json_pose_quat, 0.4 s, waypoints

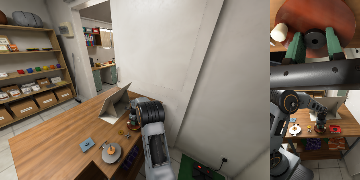R 555 -120 906, 0 0 -100, 60 -80 0, 39. Base. Camera 46 126 1511, 80 -39 -46, -44 -90 1
{"arm": {"position": [0.555, -0.120, 0.906], "rotation": [0.000, -0.949, -0.315, 0.000], "gripper": 0.039}, "base": [0.000, 0.000, 0.000]}

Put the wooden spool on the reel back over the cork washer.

{"arm": {"position": [0.488, 0.002, 0.984], "rotation": [-0.003, -0.894, -0.448, 0.001], "gripper": 0.025}}
